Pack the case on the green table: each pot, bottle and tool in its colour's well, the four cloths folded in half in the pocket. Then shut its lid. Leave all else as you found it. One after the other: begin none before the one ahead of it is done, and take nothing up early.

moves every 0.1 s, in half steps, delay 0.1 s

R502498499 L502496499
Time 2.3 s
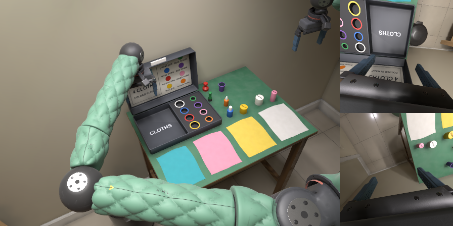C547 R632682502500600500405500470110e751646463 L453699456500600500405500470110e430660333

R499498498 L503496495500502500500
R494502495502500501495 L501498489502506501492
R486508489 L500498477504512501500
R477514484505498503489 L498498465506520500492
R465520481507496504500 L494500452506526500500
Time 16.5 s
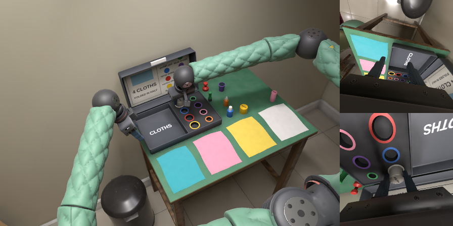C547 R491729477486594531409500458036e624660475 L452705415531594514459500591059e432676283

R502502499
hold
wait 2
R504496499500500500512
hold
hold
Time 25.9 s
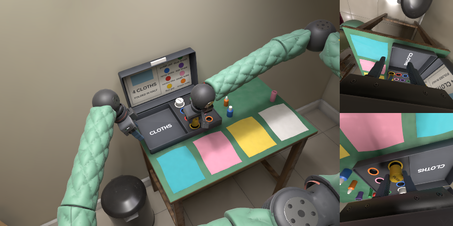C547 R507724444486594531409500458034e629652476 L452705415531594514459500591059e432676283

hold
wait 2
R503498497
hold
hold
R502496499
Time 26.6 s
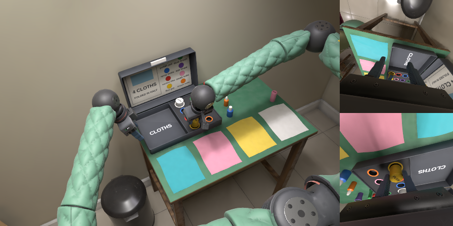C547 R507725444486594531409500458034e629653476 L452705415531594514459500591059e432676283

hold
R502498499
R502500499
R503502497
R503504497
R502508499
R502510499
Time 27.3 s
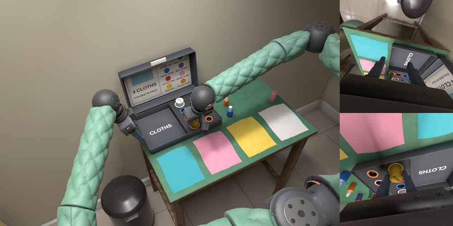C547 R507727443486594531409500458034e629654476 L452705415531594514459500591059e432676283

R502510499
R502508499
R501506498
R503504497
R504502499
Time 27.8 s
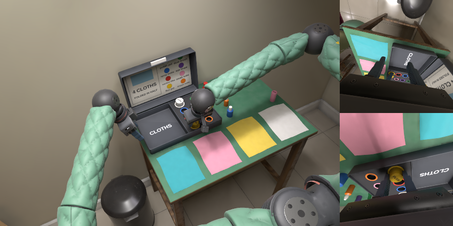C547 R507730444486594531409500458034e629656477 L452705415531594514459500591059e432676283

R502500499
hold
hold
hold
R502498499500500500512
hold
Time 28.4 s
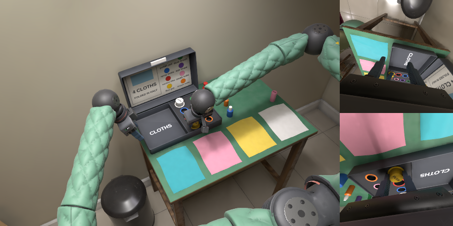C547 R507730444486594531409500458034e628656477 L452705415531594514459500591059e432676283

hold
hold
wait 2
R503490497
R501482498
R502466499e494486495
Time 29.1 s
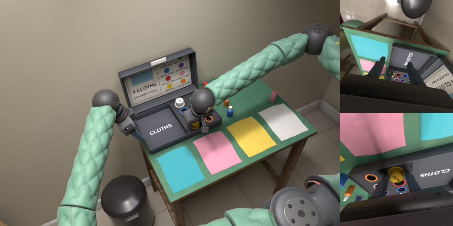C547 R507730444486594531409500458046e629656477 L452705415531594514459500591059e432676283

R504452501e501476496
R518440505
R535440513
R555456524
R571480529e562498519
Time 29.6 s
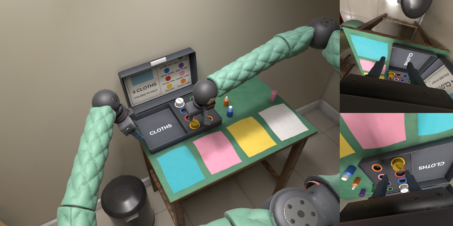C547 R510718445486594531409500458046e633649477 L452705415531594514459500591059e432676283

R578496531e568502520
R579498533e572502518
R579498533e572506517
R576496532e575506515
R579496533e577508513
